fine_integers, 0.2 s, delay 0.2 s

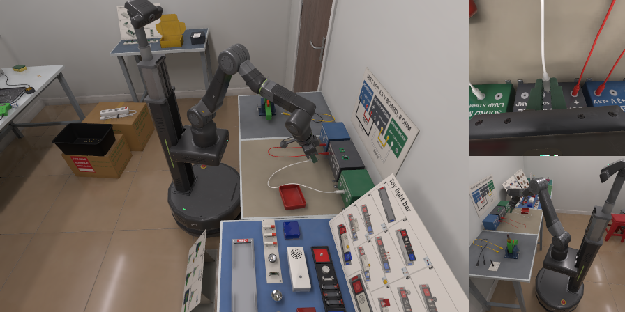R 659 -247 880, 39 14 -91, -32 95 1, 11. Base. Camera 562 -1129 1699, -21 70 -68, 97 23 -6
65929,-24706,88007,-4384,26791,1041,1073,0,0,0

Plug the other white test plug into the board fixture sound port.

69769,-24923,85343,-3214,26954,621,37,23,1,5
